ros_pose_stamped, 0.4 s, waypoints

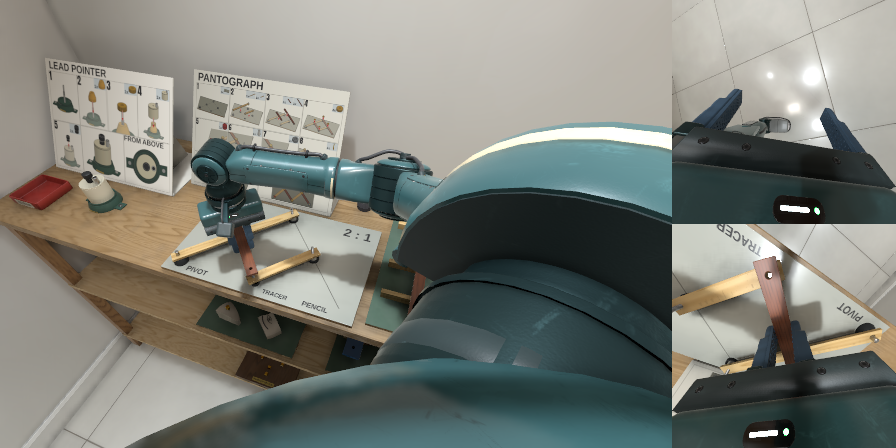R 519 -255 907, 0 0 -100, 41 91 0, 21. L 200 254 547, -31 47 -82, 92 -6 -39, 110. Base. Head -48 46. Camera 83 -60 1427, 46 -52 -72, -75 -66 0
right_pose: {position: {x: 0.5189, y: -0.2553, z: 0.9074}, orientation: {x: -0.210, y: -0.978, z: 0.000, w: 0.001}}
right_gripper: {position: 0.0208}
left_pose: {position: {x: 0.2003, y: 0.2544, z: 0.5471}, orientation: {x: -0.729, y: -0.617, z: -0.036, w: 0.295}}
left_gripper: {position: 0.1100}
base: {forward: 0.0000, left: 0.0000, turn_left: 0.000}
head: {pan: -0.846, tilt: 0.810}

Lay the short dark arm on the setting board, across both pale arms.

right_pose: {position: {x: 0.5193, y: -0.2543, z: 0.9044}, orientation: {x: -0.209, y: -0.978, z: 0.000, w: 0.001}}
right_gripper: {position: 0.0007}
base: {forward: -0.0001, left: 0.0000, turn_left: 0.000}
head: {pan: -0.842, tilt: 0.810}
